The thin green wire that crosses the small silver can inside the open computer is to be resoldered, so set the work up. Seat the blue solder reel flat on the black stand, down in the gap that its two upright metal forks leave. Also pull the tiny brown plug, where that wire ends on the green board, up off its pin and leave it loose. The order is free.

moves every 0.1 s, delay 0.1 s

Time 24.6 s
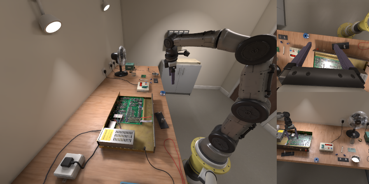C534 R553569397525594521495523403080e582510326

hold
R500503503500498500500
R501507508500495499500
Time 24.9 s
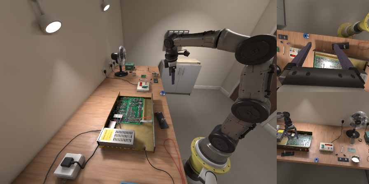C534 R553569397525594521496523403080e582510326

R503512515499491498500
R504518522499487497500
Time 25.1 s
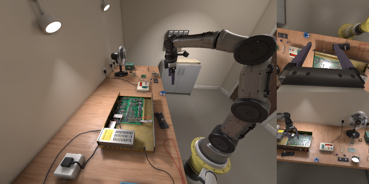C534 R553571399525594522501523403080e582510326

R503522526499484496500
R504524528499483496500
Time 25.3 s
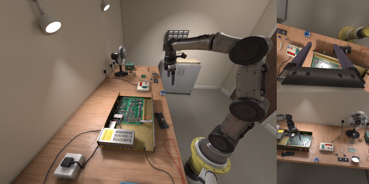C534 R554576405525594524512522403080e581511329

R504524529499482496500
R504524530500482497500
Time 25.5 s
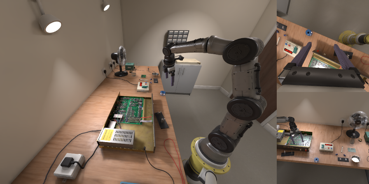C534 R555581411524593527526520406080e579512333

R504524529500482497500
R504524529499482496500
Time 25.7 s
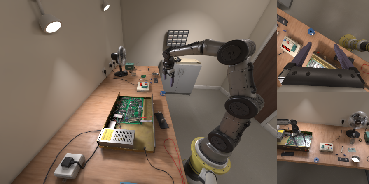C534 R556586418522593530539519410080e578514337

R504524529499482496500
R503524529499482496500
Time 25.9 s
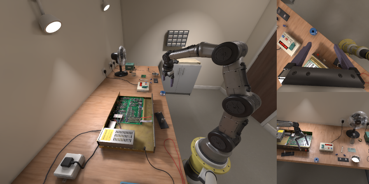C534 R557592424521593531552516416080e577515341

R503524529500482496500
R504524529500482496500
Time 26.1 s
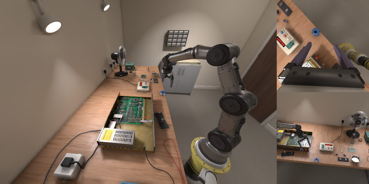C534 R557597431520592534564514424080e576518346

R504524529499482497500
R504524529499482497500
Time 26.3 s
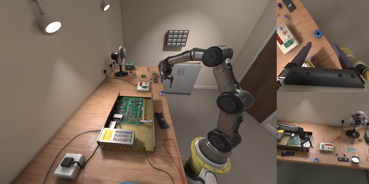C534 R558603437517592536574512434080e575520351

R503524529500482496500
R503526527500482496500
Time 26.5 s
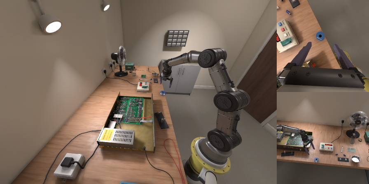C534 R559608444515592537583509445080e575523356

R503527525499482496500
R502529523499482496500
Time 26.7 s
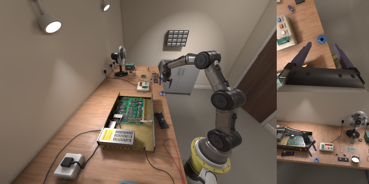C534 R560614450512591539590506457080e575527361

R502529519499484497500
R502527514500487498500
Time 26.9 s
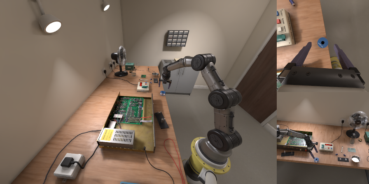C534 R560621455510592539595503469080e575531366

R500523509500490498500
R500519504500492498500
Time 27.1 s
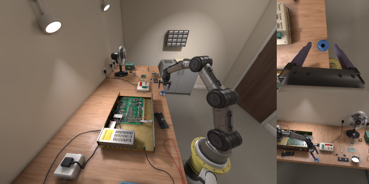C534 R560627457508591540598502478080e575534370

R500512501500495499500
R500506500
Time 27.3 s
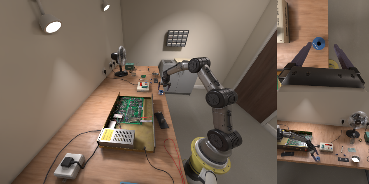C534 R560630458507591540599500483080e575536372

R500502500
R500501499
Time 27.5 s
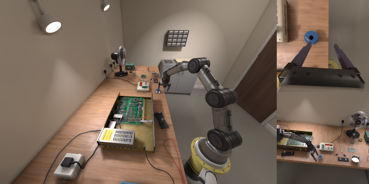C534 R560631458506591540599500484080e575537373

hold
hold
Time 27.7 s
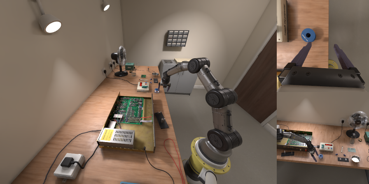C534 R560632458506591540599500484080e575537373

R499499501500499500500
R496495504
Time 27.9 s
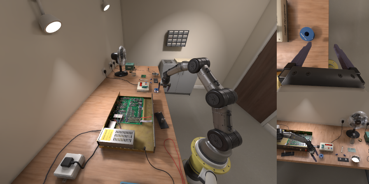C534 R560631458506591540599500484080e575537373

R491491509500499500500
R481492517500498500500
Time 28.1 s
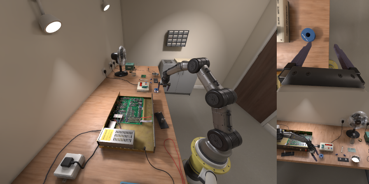C534 R559630459506591540599500485080e574537373

R474497523500497500500
R474500523501496500500
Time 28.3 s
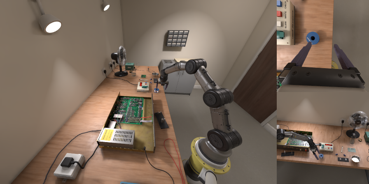C534 R554628463505591540599500487080e573539375

R478503520501497500500
R485505514501498500500
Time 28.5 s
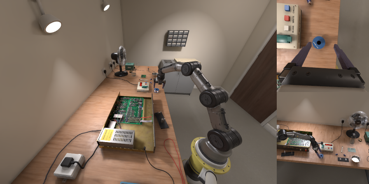C534 R548629468504591541599500490080e569543378

R491506508500498500500
R496505504
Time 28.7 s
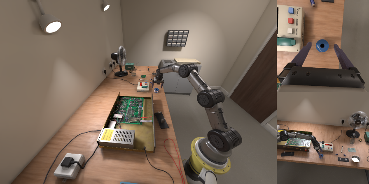C534 R546630471504591541600500491080e567547381

R499503502
hold
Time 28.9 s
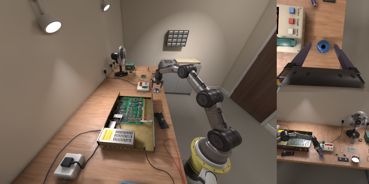C534 R545631472504591541600500492080e567548382

hold
hold
R501507499501500500495
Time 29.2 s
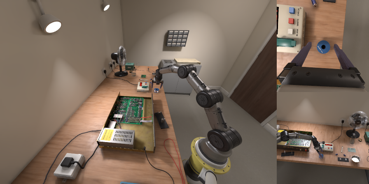C534 R545631472503591541600500492080e567548382

R501513499501500500491
R501515499
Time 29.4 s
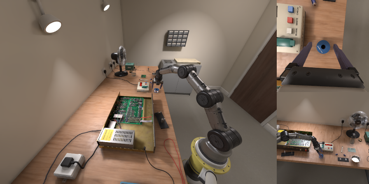C534 R545633471504591542600500492071e567549382

R502513499
R502509499
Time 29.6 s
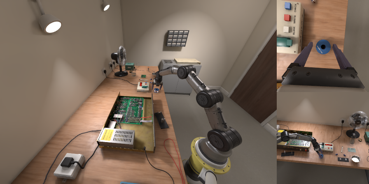C534 R545636471503591542600500492071e567550382

R501505500
hold
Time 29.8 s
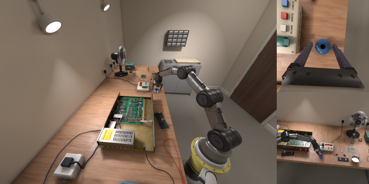C534 R546638471503591542600500492071e567550383

hold
R500500500500500500460
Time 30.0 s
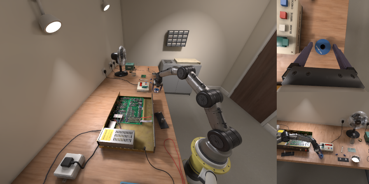C534 R546638471503591542600500492071e567551383

R500500500500500500460
R500500500500500500460
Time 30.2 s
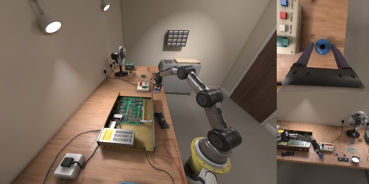C534 R546638471503591542600500492055e567551383

R500500500500500500490
R500500500500500500490
R500500500500500500490
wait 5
R500491499
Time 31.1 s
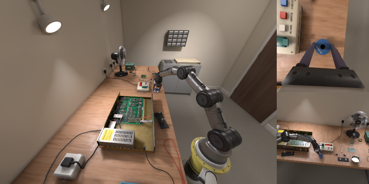C534 R546638471503591542600500492052e567551383

R499481496
R498469489500499500500
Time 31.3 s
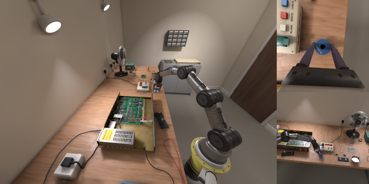C534 R546636471504591542600500492052e567550383

R498464479500498500500
R497466467500497500500
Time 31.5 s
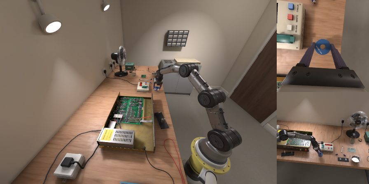C534 R546629467503591542600500493052e567546380

R496476456500495500500
R496486450500495500500
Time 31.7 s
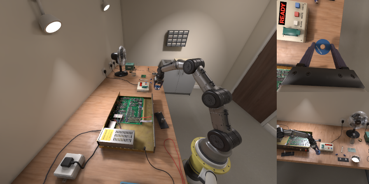C534 R545622459502591542600500496052e569538373

R496493448499495500500
R495497447499494500500
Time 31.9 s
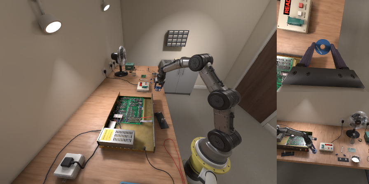C534 R544620448500591542600500500052e570530364

R495499447500494500500
R495500447500495500500
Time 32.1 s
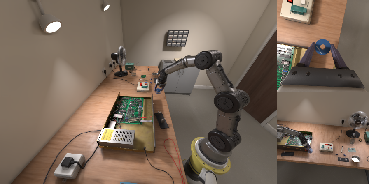C534 R543619436498591542600500504052e572525356

R495500447499495500500
R496500448499494500500
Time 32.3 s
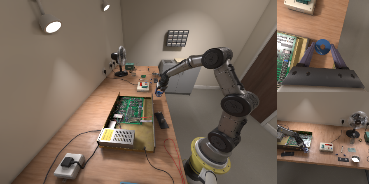C534 R542619424496591542600500508052e573521347

R496500448499494500500
R495500447499495500500
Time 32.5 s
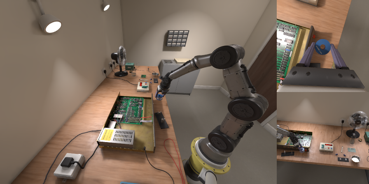C534 R541619412494591542599500513052e576518340

R495500447499495500500
R495500448500495500500
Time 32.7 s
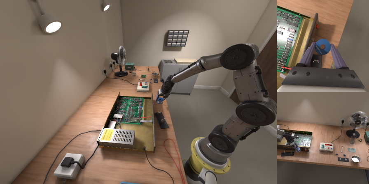C534 R540619400493591541599500517052e578516332

R495501450500495500500
R496502456499495500500
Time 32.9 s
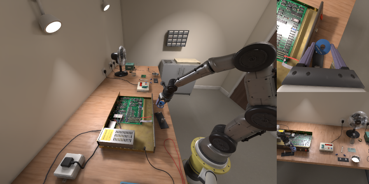C534 R540620389491591541598500521052e582515324

R497503464499496500500
R497504475499497500500
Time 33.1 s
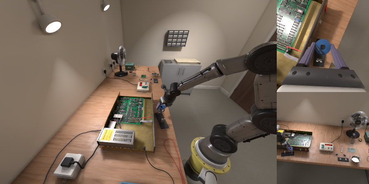C534 R539620378489591541597500525052e586514317

R498505484
R499504492500499500500
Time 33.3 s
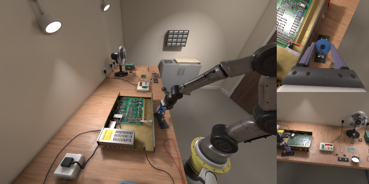C534 R538622374489591540596500526052e587514316

R499502498500499500500
R500501500
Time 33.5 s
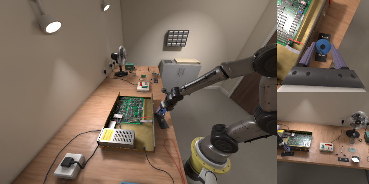C534 R538622373489591540596500527052e587515316

hold
hold
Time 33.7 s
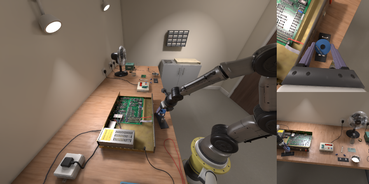C534 R538622373489591540596500527052e587515316

hold
R501507501
R503516501
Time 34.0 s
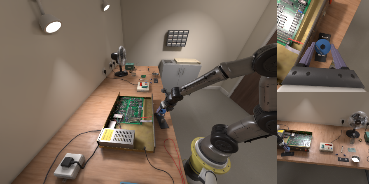C534 R538623373489591540596500527052e587515316

R503522501
R501524501
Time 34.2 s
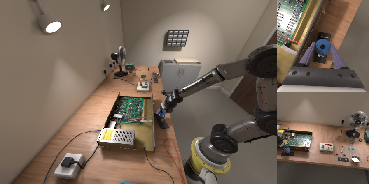C534 R539627374489591540596500527052e586516318

R500521500
R500514499
